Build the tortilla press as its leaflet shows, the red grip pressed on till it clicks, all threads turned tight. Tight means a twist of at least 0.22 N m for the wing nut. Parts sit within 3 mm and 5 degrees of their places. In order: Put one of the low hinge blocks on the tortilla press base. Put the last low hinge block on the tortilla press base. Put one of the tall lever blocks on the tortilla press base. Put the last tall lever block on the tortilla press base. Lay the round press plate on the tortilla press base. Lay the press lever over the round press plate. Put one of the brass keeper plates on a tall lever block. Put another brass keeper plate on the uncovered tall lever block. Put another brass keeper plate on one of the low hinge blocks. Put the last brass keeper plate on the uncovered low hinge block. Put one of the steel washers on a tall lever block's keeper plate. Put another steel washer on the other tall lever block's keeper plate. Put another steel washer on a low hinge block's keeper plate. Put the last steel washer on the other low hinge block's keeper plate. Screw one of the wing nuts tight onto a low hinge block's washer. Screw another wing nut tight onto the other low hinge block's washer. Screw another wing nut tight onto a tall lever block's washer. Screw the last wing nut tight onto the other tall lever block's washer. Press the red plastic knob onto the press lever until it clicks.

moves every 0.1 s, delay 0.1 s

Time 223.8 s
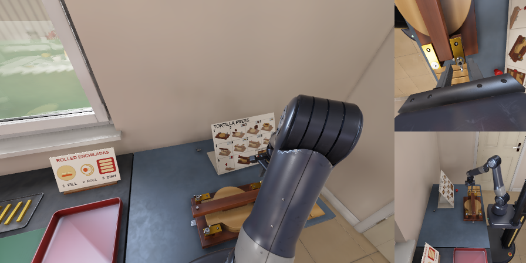C538 R578650358500600500467501594040e548535303

R499500501
R498501503
R493501501
R487500498
R483500502
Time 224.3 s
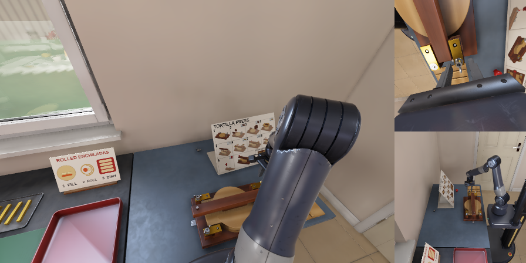C538 R576650359500600500467501595040e548535304

R481500511
R489500519
R500500523
R513500521501500501500
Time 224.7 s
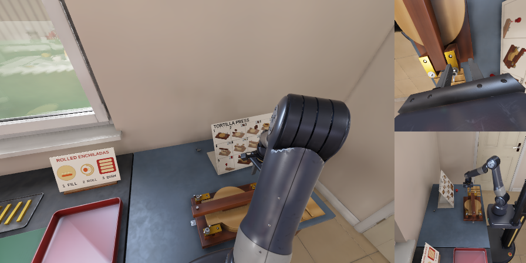C538 R570650363501600499467501595040e545536306

R525500516
R528500503
R525500490
R513500479
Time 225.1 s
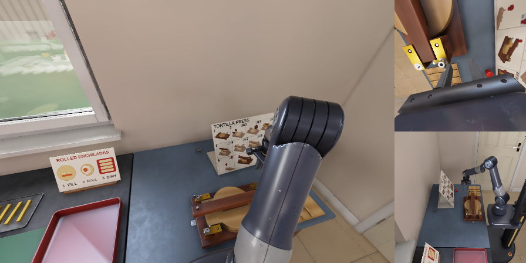C538 R578651369499600500468500595040e550539310

R501500475
R487499477
R475499483
R472500496
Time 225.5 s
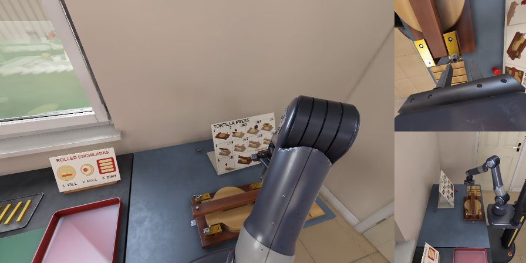C538 R579651360500600500467499595040e549536305

R475500509
R487500520
R499500524
R514500521
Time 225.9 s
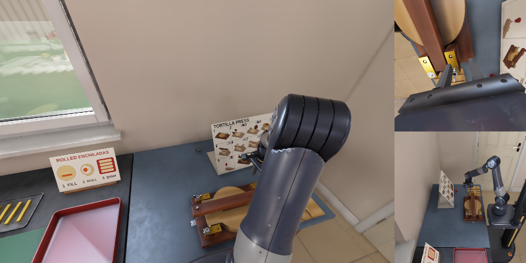C538 R570651363500600500467500594040e545536306

R526500515
R528500503
R524500490
R513500479
